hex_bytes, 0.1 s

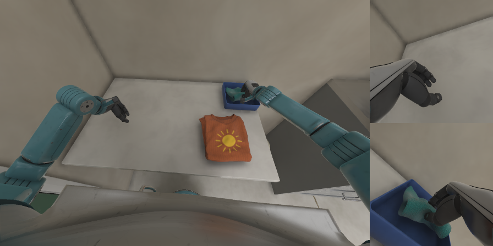R 334 494 532, 3 93 37, 7 -37 93, 7, tips 11 36 124, 21 57 125, 5 60 125. L -272 458 341, 30 95 -7, 34 -18 -92, 30, tips 15 -24 124, 21 -69 125, 4 -69 125. Base. Head 5 56. Camera 1401, 0 83 56, 100 0 0

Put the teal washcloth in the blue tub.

7FB7D481885E7F67FDFFF800800800800800800800800800800800800800800800B14800800800800800800800800800800800800800800
